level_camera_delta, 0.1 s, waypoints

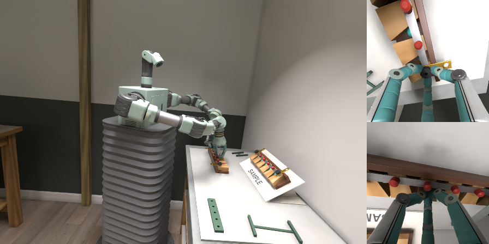R 289 486 1262, 18 98 10, 29 -15 94, 0, tips 0 -5 145, 4 4 146, -5 3 146. L 262 476 1432, 2 100 -1, -96 2 -28, 18, tips 0 14 146, 17 -10 146, -14 -9 146. Base. Camera 547, 2 21 98, 100 -9 0

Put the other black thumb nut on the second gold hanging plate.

R500509500499499501542t500526481i467479468m534480467 L502500502500546500486t501486493i478513486m519509488 B500500499
